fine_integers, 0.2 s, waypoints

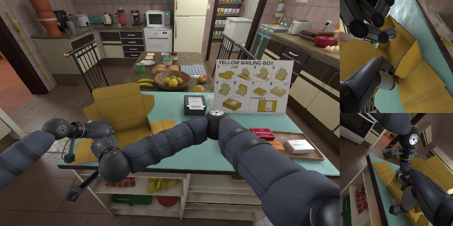R 482 97 78, 35 0 -94, 84 44 31, 36, tips 15 12 112, 15 82 113, 6 44 74, -10 40 66, -21 39 59. L 633 116 24, 48 0 -88, -2 100 -1, 0, tips 12 -42 123, 16 -54 125, 4 -54 124, -12 -54 121, -28 -52 109. Base. Head -19 40. Camera 128 -28 536, 73 -25 -64, -32 -95 0
48236,9662,7779,14950,23993,2697,3553,1482,1211,11169,1546,8178,11321,596,4350,7411,-993,4039,6587,-2140,3889,5939,63295,11650,2432,-301,26401,-15,0,1189,-4211,12255,1647,-5418,12525,376,-5389,12396,-1201,-5384,12093,-2792,-5235,10920,0,0,0,-3260,6956

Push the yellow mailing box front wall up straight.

48479,12554,7465,14949,24015,2714,3584,1496,1137,11186,1577,8215,11293,597,4351,7420,-979,4049,6649,-2065,3897,5982,63368,12007,1127,-391,26702,70,0,1849,-6831,10943,1918,-3757,11816,503,-4682,12138,-1171,-5169,12035,-2786,-5081,10892,-2,0,-4,-3256,6956
